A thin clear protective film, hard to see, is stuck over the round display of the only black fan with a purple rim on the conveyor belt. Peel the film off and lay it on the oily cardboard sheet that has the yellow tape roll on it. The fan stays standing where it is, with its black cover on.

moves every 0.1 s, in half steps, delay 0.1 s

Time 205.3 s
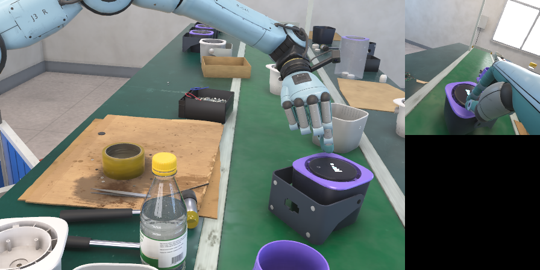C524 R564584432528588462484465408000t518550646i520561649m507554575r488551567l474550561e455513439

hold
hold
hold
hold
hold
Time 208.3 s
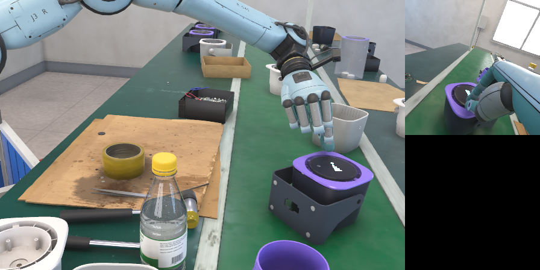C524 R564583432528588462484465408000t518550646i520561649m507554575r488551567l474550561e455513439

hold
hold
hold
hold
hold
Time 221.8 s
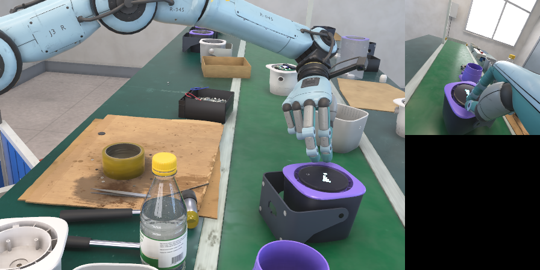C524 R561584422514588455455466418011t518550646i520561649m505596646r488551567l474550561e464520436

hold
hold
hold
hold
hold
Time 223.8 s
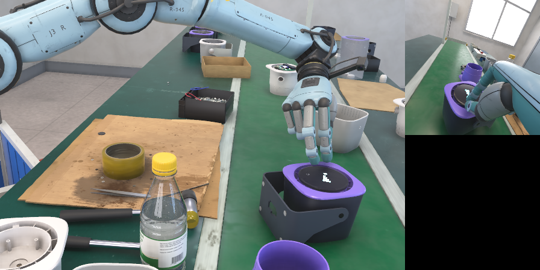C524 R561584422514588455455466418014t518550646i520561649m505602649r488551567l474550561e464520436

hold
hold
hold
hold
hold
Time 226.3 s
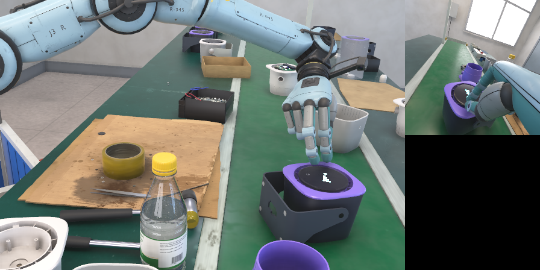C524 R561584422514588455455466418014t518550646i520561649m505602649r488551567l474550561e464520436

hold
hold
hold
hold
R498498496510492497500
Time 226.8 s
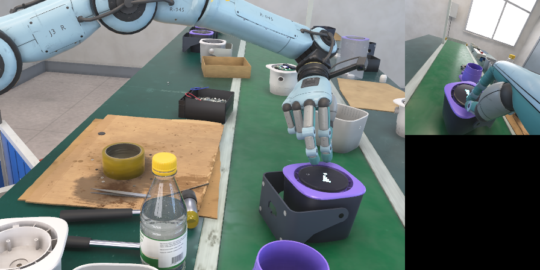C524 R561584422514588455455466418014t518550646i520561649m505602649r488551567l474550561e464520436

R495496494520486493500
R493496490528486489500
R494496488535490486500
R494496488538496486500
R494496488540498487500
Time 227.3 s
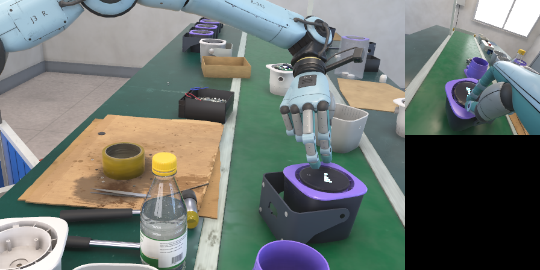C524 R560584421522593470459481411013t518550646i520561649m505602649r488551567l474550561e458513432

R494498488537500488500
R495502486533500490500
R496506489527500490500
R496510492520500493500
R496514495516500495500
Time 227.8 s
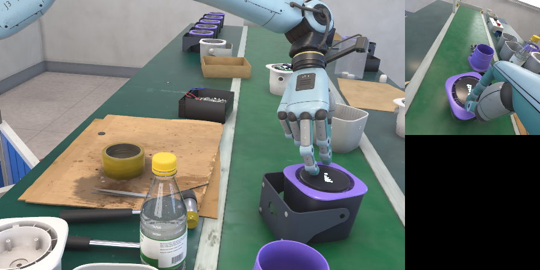C524 R560584420530595492458505409014t518550646i520561649m505602648r488551567l474550561e451505425

R498516496512498497500m500501502
R500518497m499501504
Rm498500504
R500518500504500498500m497499504
R500520500m497499504
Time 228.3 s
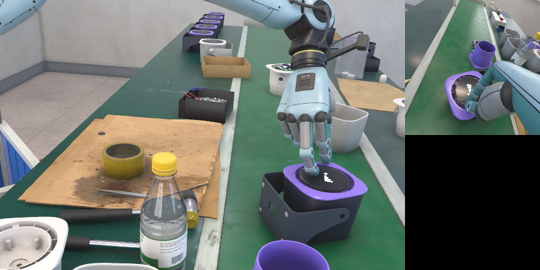C524 R560584419530595497459510409013t518550647i520561649m505601648r488551567l474550561e449503423

hold
hold
hold
hold
R500522500
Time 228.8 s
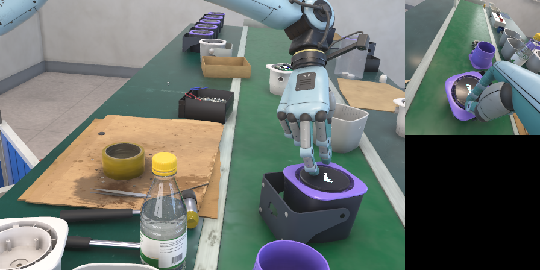C524 R560583419530595496459509409013t518550647i520561649m505601649r488551567l474550561e449503423

hold
hold
hold
hold
hold
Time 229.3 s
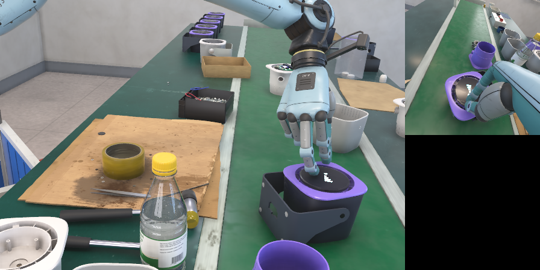C524 R560583419530595496459509409013t518550647i520561649m505601649r488551567l474550561e449503423

hold
hold
hold
hold
hold
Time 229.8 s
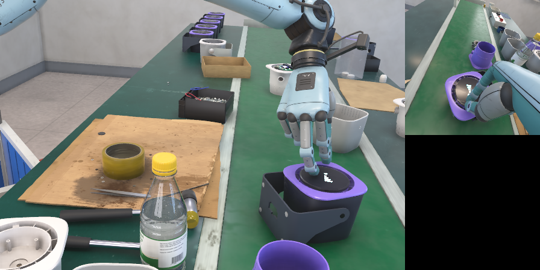C524 R560583419530595496459510409013t518550647i520561649m505601649r488551567l474550561e449503423

hold
hold
hold
hold
hold
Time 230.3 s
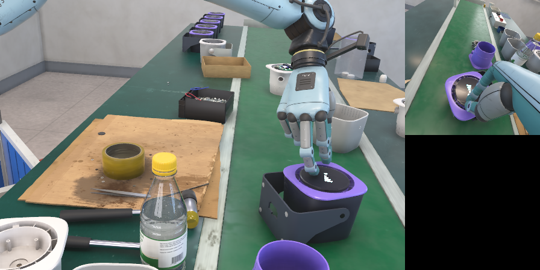C524 R560583419530595496459510409013t518550647i520561649m505601649r488551567l474550561e449503423

hold
hold
hold
hold
hold
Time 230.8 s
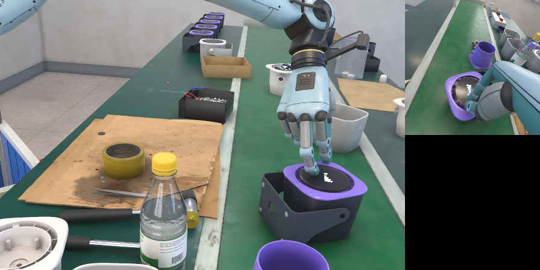C524 R560583419530595496459510409013t518550647i520561649m505601649r488551567l474550561e449503423

hold
hold
hold
hold
hold
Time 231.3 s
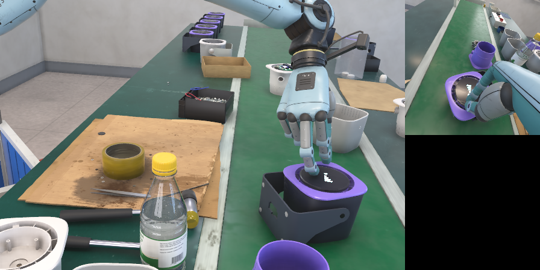C524 R560583419530595496459510409013t518550647i520561649m505601649r488551567l474550561e449503423

hold
hold
hold
hold
hold
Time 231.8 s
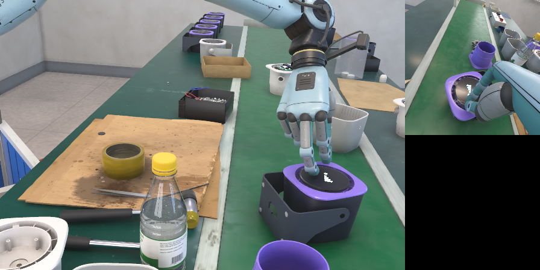C524 R560583419530595496459510409013t518550647i520561649m505601649r488551567l474550561e449503423

hold
hold
hold
hold
hold
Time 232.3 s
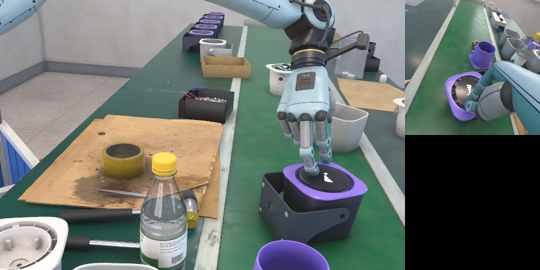C524 R560583419531595496459510409013t518550647i520561649m505601649r488551567l474550561e449503423

hold
hold
hold
hold
hold
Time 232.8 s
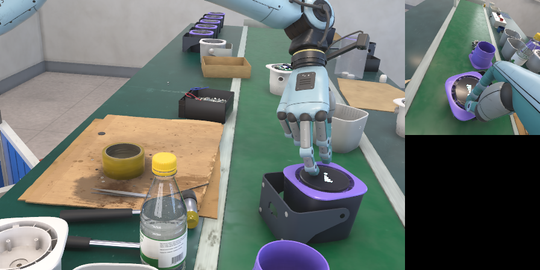C524 R560583419531595496459510409013t518550647i520561649m505601649r488551567l474550561e449503423

hold
hold
hold
hold
hold
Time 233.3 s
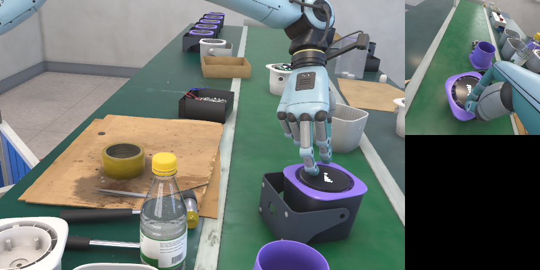C524 R560583419531595496459510409013t518550647i520561649m505600650r488551567l474550561e449503423

hold
hold
hold
hold
hold
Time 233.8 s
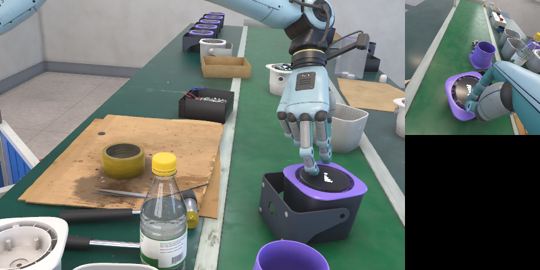C524 R560583419531595497459510409013t518550647i520561649m505600650r488551567l474550561e449503423

hold
hold
hold
hold
hold
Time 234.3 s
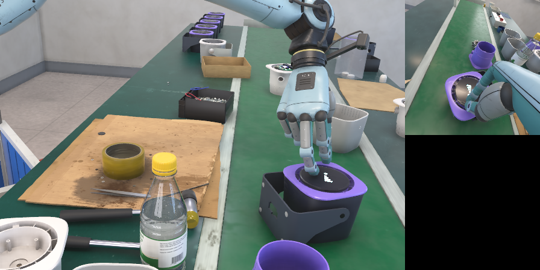C524 R560583419531595497459510409013t518550647i520561649m505600650r488551567l474550561e449503423

hold
hold
hold
hold
hold
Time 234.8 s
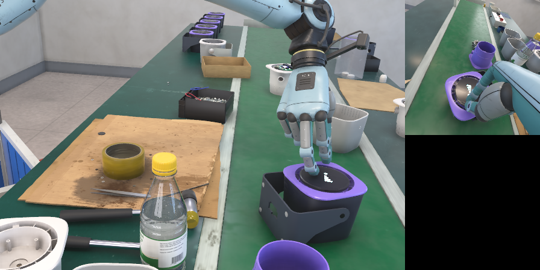C524 R560583419531595497459510409013t518550647i520561649m504600650r488551567l474550561e449503423

hold
hold
hold
hold
hold
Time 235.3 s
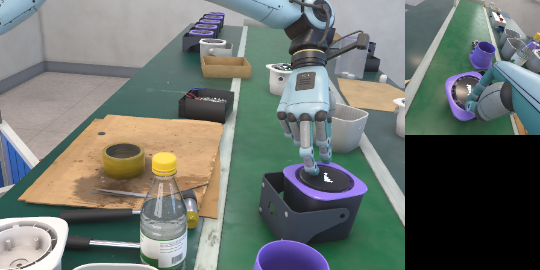C524 R560583419531595497459510409013t518550647i520561649m504600650r488551567l474550561e449503423

hold
hold
hold
hold
hold
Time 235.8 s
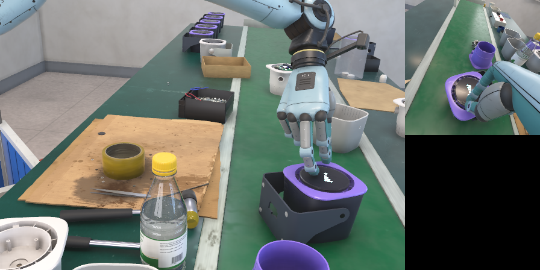C524 R560583419531595497459510409013t518550647i520561649m504600650r488551567l474550561e449503423

hold
hold
hold
hold
hold
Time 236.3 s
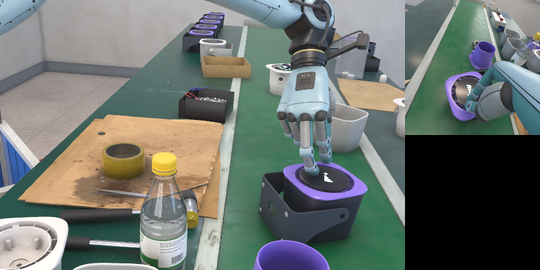C524 R560583419531595497459510409013t518550647i520561649m504600650r488551567l474550561e449503423

hold
hold
hold
hold
hold
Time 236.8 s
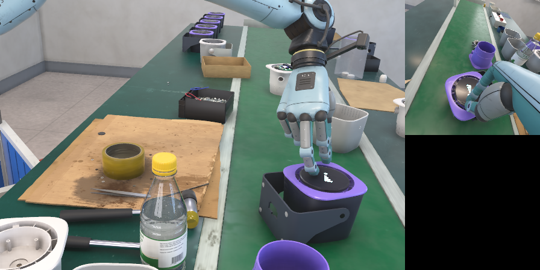C524 R560583419531595497459510409013t518550647i520561649m504600650r488551567l474550561e449503423

hold
hold
hold
R500526500505500496500
R500526500508500496500
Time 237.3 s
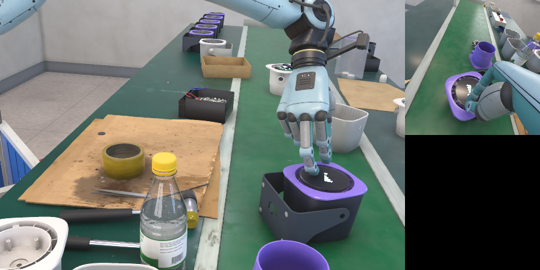C524 R560583419531595497459510409013t518550647i520561649m504601650r488551567l474550561e449503423

R500528497511500496500
R500528497514500495500
R500528497515500494500
R500526497515500494500
hold
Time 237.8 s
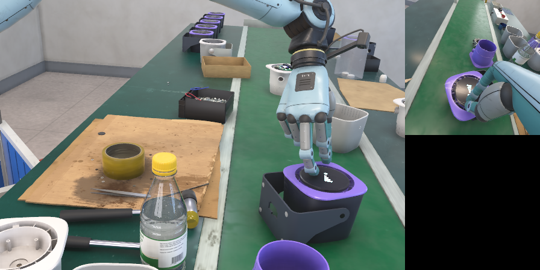C524 R559583419532595501459514410013t518550647i520561649m505600649r488551567l474550561e448502421

hold
R500528500508502496500
hold
hold
hold
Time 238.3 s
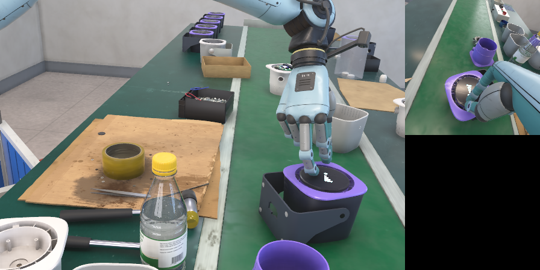C524 R559583418533595503459517410013t518550647i520561649m505600649r488551567l474550561e447501420

hold
hold
hold
hold
hold
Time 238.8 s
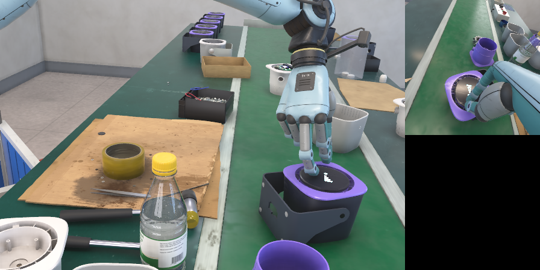C524 R559583418533594503459517410013t518550647i520561649m505600649r488551567l474550561e447501420

hold
R500528500511500496500
R500526497515500494500
R498524496519500492500
R499524494520500490500
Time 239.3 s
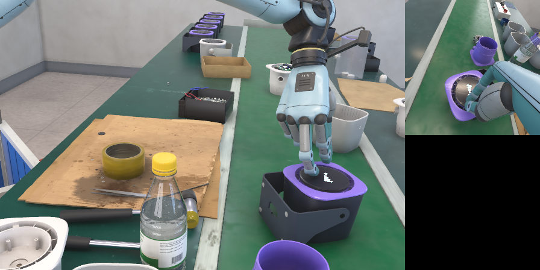C524 R559582418533594505459520411013t518550647i520561649m505600649r488551567l474550561e446500420

R499524494522500491500
R498524496520500493500
R500524497
R500526500512500494500
hold
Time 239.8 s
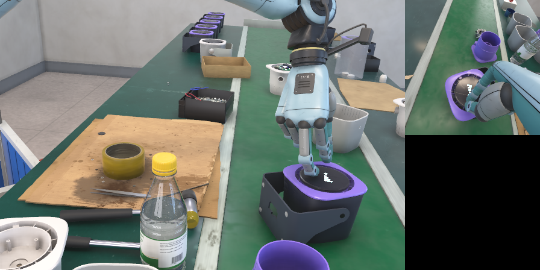C524 R559582417536592514460529413011t518550647i520561649m504597649r488551567l474550561e443498417

hold
hold
hold
hold
hold
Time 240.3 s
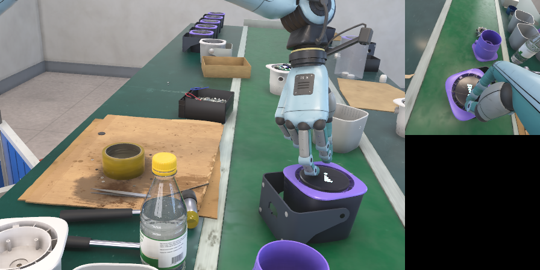C524 R559582417537591516461531413010t518550647i520561649m504594649r488551567l474550561e442497416

hold
hold
hold
hold
R498522499508502496500
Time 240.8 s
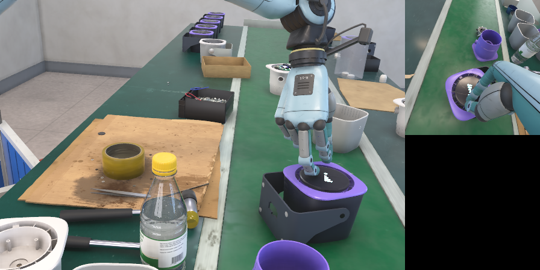C524 R559582417537591516461531414010t518550647i520561649m504594649r488551567l474550561e442497416

R498520496515502494500
R498518493520500493500
R496516492523500492500
R496514492524500491500
R496512492522502491500
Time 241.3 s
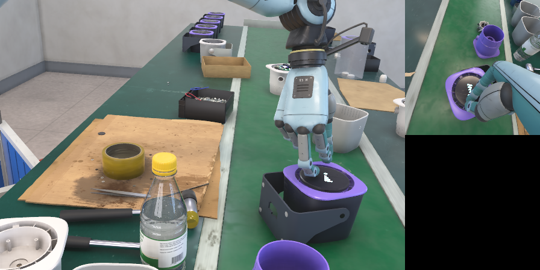C524 R559582417540589524462540417009t518550647i520561649m504592649r488551567l474550561e440496414

hold
hold
R498514499505500496500
hold
hold
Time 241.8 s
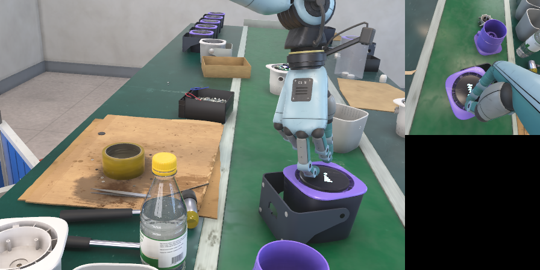C524 R559581416542586530462547420009t518550647i520561649m504592649r488551567l474550561e438494411

hold
hold
hold
hold
hold
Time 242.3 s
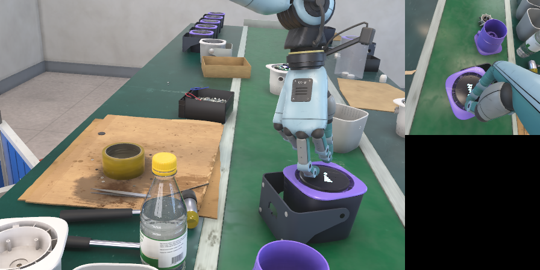C524 R559581416542585530463547420009t518550647i520561649m504592649r488551567l474550561e437494411

hold
hold
hold
hold
hold
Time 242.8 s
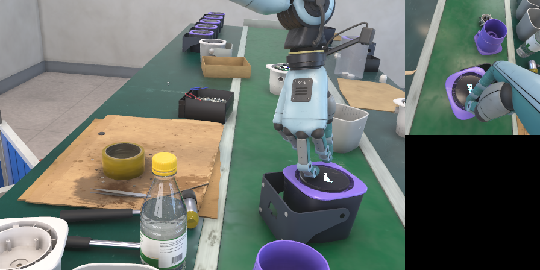C524 R559581416542585530463547420009t518550647i520561649m504592649r488551567l474550561e437494411

hold
hold
hold
hold
hold
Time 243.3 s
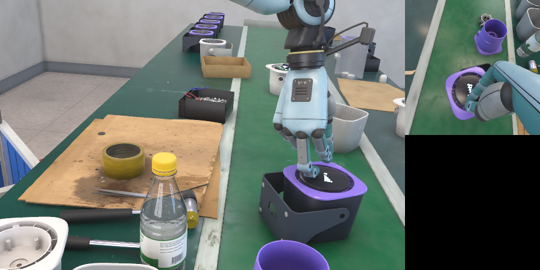C524 R559581416542585530463547420009t518550647i520561649m504592649r488551567l474550561e437494411

hold
hold
hold
hold
hold
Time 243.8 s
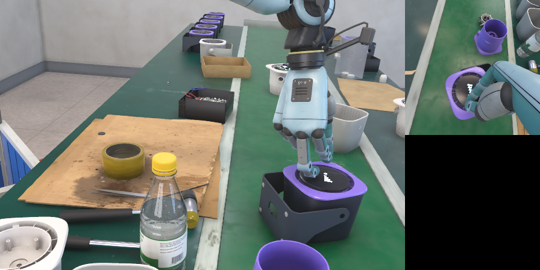C524 R559581416542585530463547420009t518550647i520561649m504592649r488551567l474550561e437494411

hold
hold
hold
hold
hold
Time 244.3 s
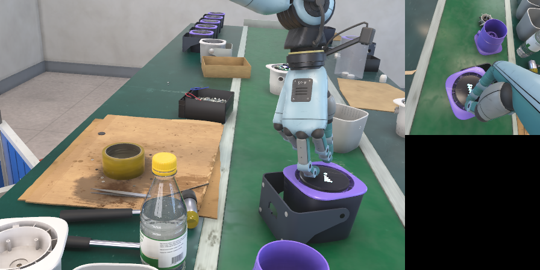C524 R559581416543585530463547420009t518550647i520561649m504592649r488551567l474550561e437494411

hold
hold
hold
hold
hold
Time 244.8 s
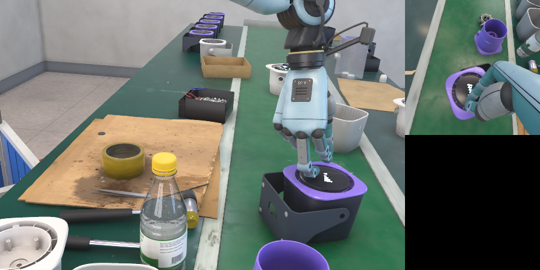C524 R559581416543585530463547420009t518550647i520561649m504592649r488551567l474550561e437494411

hold
hold
hold
hold
hold
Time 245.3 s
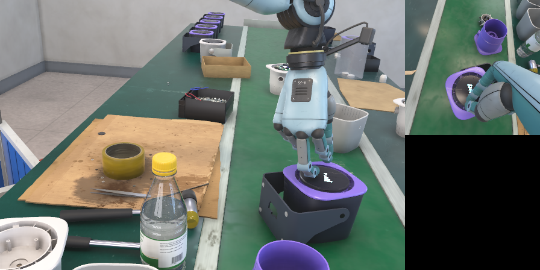C524 R559581416543585530463547420009t518550647i520561649m504592649r488551567l474550561e437494411

hold
hold
hold
hold
hold
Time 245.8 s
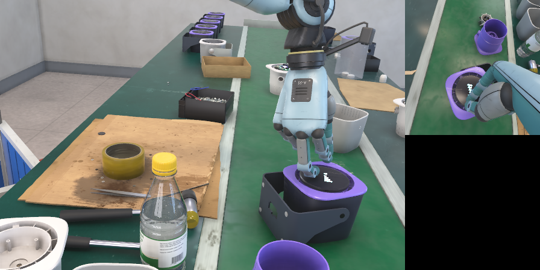C524 R559581416543585530463547420009t518550647i520561649m504592649r488551567l474550561e437494411

hold
hold
hold
hold
hold
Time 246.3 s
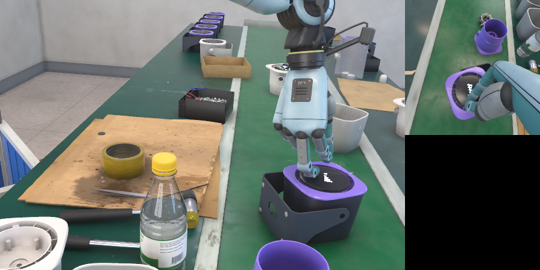C524 R559581416543585531463547420009t518550647i520561649m504592649r488551567l474550561e437494411

hold
hold
hold
hold
R499518502504500498500
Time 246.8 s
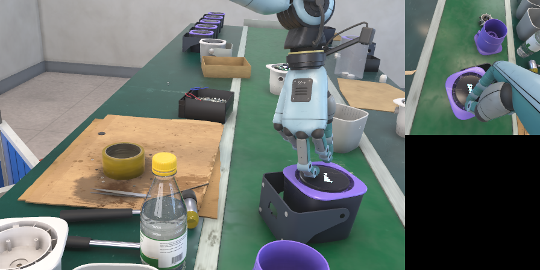C524 R559581416543585531463547420009t518550647i520561649m504592649r488551567l474550561e437494411

R500520500507500498500
R498520499511500496500
R498520496515500494500
R496522495519500492500
R496522492522500491500
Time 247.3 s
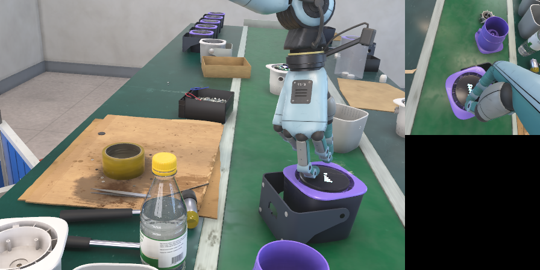C524 R559581415544583534463551422008t518550647i520561649m504591649r488551567l474550561e436494410

R496522492524500491500
R496522492523500492500
R496522495518502493500
hold
hold
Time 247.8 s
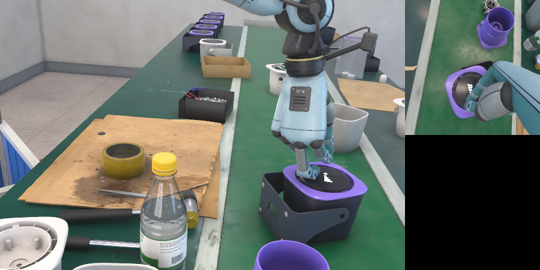C524 R558580414547577544465562429007t518550647i520561649m504588649r488551567l474550561e433492406

hold
hold
hold
hold
hold
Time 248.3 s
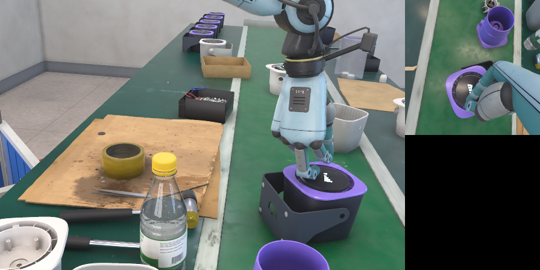C524 R558580414547576544465562430007t518550647i520561649m504588649r488551567l474550561e433492406

hold
hold
hold
hold
hold
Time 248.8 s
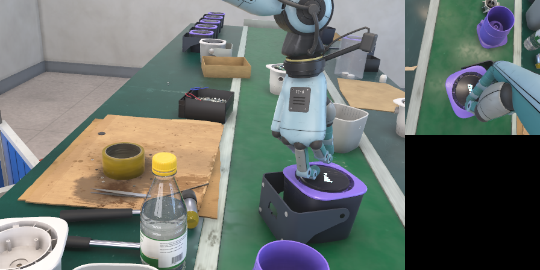C524 R558580414547576544465562430007t518550647i520561649m504588649r488551567l474550561e433492406

hold
hold
hold
hold
hold
